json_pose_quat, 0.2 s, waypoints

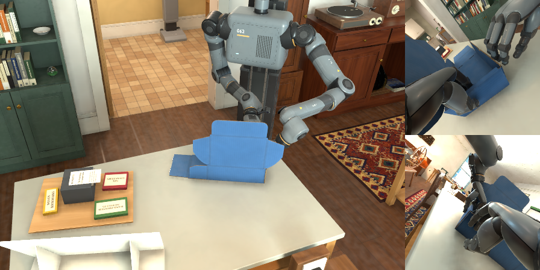R 440 117 849, 50 18 -85, 79 31 53, 31, tips 16 23 124, 26 71 125, 6 71 124, -15 71 121. L 565 183 848, 1 1 -100, -25 97 1, 4, tips 17 -36 124, 24 -57 124, 6 -56 124, -14 -43 56. Base. Camera 1755 355 1829, -76 -28 -58, -36 93 1
{"right": {"position": [0.440, 0.117, 0.849], "rotation": [0.163, 0.543, 0.793, 0.224], "gripper": 0.031, "thumb": [0.016, 0.023, 0.124], "index": [0.026, 0.071, 0.125], "middle": [0.006, 0.071, 0.124], "ring": [-0.015, 0.071, 0.121]}, "left": {"position": [0.565, 0.183, 0.848], "rotation": [0.008, -0.127, 0.992, 0.005], "gripper": 0.004, "thumb": [0.017, -0.036, 0.124], "index": [0.024, -0.057, 0.124], "middle": [0.006, -0.056, 0.124], "ring": [-0.014, -0.043, 0.056]}, "base": [0.000, 0.000, 0.000]}

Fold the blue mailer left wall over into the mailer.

{"right": {"position": [0.450, 0.119, 0.847], "thumb": [0.017, 0.023, 0.124], "ring": [-0.015, 0.070, 0.121]}, "left": {"position": [0.566, 0.184, 0.847], "rotation": [0.005, -0.128, 0.992, 0.005], "gripper": 0.000, "thumb": [0.019, -0.049, 0.119], "index": [0.024, -0.052, 0.123], "middle": [0.006, -0.052, 0.122], "ring": [-0.013, -0.043, 0.056]}}
